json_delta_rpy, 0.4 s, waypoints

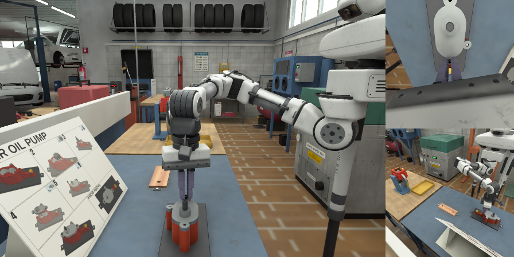R 668 182 86, 0 0 -100, 95 31 0, 8. Base. Camera 605 741 383, 8 -97 -23, -100 -8 0

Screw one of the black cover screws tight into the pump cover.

{"arm": {"position": {"x": -0.1, "y": -0.6, "z": -0.6}, "rotation": {"roll": -0.1, "pitch": 0.0, "yaw": -7.5}, "grip": 0.21}, "base": {"forward": -0.1, "left": 0.0, "turn_left": 0.0}}
